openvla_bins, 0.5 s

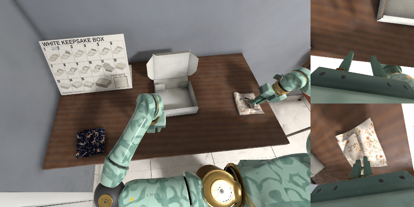R 526 -5 818, -34 48 81, 93 31 21, 8. L -15 111 674, 2 50 87, 100 -1 -1, 50. Base. Camera 764, -2 -50 -87

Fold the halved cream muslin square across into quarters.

127 127 132 136 120 107 11 128 128 128 128 128 128 115 128 128 128
